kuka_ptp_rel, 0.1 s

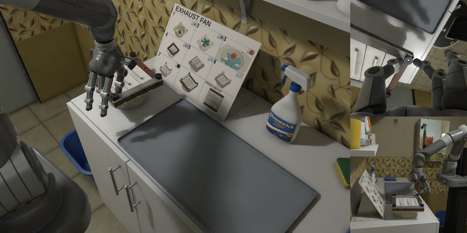R joints -78 40 -65 113 25 68 140, 485 220 131, -3 -1 -100, -98 -20 3, 24, tips 0 -25 176, 30 96 176, 0 22 178, -30 95 176. Torso joints 782. Camera 26 -463 809, 53 47 -71, 65 -76 -2

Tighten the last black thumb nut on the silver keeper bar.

PTP_REL {A1 0.29, A2 -0.56, A3 0.52, A4 -0.11, A5 -0.74, A6 -0.27, A7 -1.79}
GRIP(30.7)
SET_thumb({thumb_x 0.0, thumb_y -1.5, thumb_z 0.0})
SET_index({index_x 0.0, index_y -1.1, index_z 0.0})
SET_middle({middle_x 0.0, middle_y 2.4, middle_z -0.1})
